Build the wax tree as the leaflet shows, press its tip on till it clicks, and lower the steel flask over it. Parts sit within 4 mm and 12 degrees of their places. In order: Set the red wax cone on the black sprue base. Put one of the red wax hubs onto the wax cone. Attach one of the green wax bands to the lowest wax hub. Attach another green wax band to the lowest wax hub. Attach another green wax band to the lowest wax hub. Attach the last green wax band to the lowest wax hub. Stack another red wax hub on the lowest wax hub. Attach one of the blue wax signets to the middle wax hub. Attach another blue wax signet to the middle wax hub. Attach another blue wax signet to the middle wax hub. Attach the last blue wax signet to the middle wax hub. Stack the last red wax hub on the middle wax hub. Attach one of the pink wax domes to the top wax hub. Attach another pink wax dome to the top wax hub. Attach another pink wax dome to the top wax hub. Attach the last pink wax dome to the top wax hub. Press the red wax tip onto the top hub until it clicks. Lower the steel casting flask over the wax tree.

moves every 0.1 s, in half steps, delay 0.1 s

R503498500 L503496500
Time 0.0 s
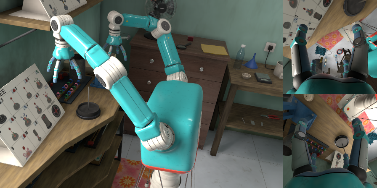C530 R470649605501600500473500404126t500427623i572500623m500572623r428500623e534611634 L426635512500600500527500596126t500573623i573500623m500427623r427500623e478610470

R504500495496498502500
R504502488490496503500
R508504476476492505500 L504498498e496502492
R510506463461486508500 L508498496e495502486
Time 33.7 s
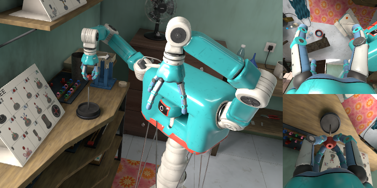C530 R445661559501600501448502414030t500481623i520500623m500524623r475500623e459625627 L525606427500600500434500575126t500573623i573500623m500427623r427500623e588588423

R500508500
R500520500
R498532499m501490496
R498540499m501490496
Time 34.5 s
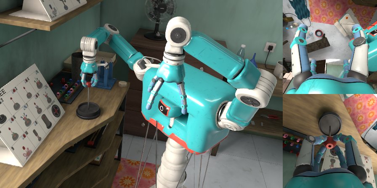C530 R444671559501600501448502414030t500481623i520500623m500525624r476500623e460625628 L525606427500600500434500576126t500573623i573500623m500427623r427500623e588588423

R502498501m501489496
Rm501489496
Rm501489496
R502502501m501489496
R502506501m501489496
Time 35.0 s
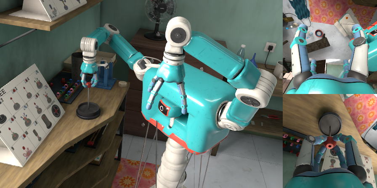C530 R444671559501600501448502414030t500481623i520500623m500525624r476500623e460625628 L525606427500600500434500576126t500573623i573500623m500427623r427500623e588588423

R500506500m501489496r509501497
R500506500m501489496r509501497
R502508501m502489496
R502506501m502489496r508501497
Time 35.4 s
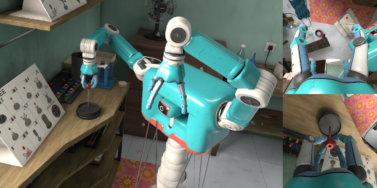C530 R444674559501600501448502414030t500481623i520500623m500525624r476500623e460625628 L525606427500600500434500576126t500573623i573500623m500427623r427500623e588588423

R502502501m502489496r508501497
Rm502489496r508501497
Rm502489496r508501497
Rm502489496r508501497
R500500500m502489496r508501497
R500506500m502489496r508501497
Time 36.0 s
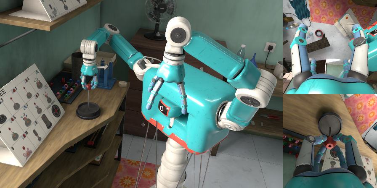C530 R444674559501600501448502414030t500481623i520500623m500525624r476500623e460625628 L525606427500600500434500576126t500573623i573500623m500427623r427500623e588588423

R502514501m502489496r508501497
R502526501m502489496r508501497
R502536501i494501497m502489496r508501497
R502540501i494501497m502489496r508501497
